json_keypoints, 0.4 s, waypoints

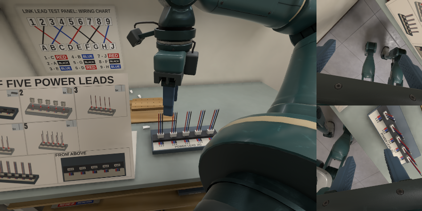R 266 -258 228, 0 -1 -100, 54 -84 0, 50. L 460 233 269, 0 0 -100, 0 -100 0, 110. Base. Head -43 35. Camera 94 -60 404, 60 -55 -58, -68 -73 0
{"right": {"points": [266.1, -257.2, 347.8, 246.7, -228.4, 227.7, 284.8, -287.7, 228.0]}, "left": {"points": [460.4, 232.8, 389.3, 460.5, 167.7, 269.3, 460.3, 297.7, 269.2]}, "base": [0.0, 0.0, 0.000], "head": [-0.746, 0.613]}

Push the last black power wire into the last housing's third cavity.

{"done": true}
